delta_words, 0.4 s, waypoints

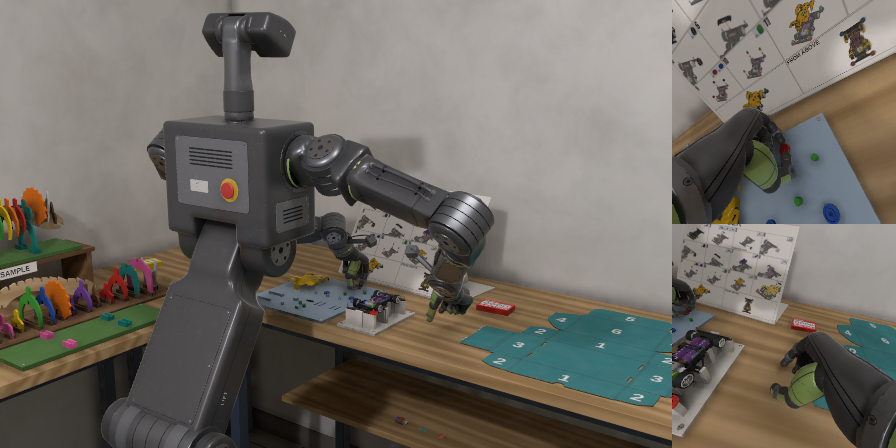R 232 617 1696, -28 86 44, 67 -15 73, 17, tips 15 24 124, 15 70 125, 7 44 74, -10 40 66, -21 39 60. L 57 666 2024, 0 100 0, -50 0 -87, 6, tips 18 -31 106, 18 -61 108, 6 -44 68, -10 -41 61, -21 -40 55. Base. Camera 664, 0 23 97, 100 0 0

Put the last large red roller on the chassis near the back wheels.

R right 0t500500500i500500500m500499499r500500500l500500499 L right 1 away 1 tipaway 0 close 6t500498499i501505498m500499498r500499498l500499498 B500500500
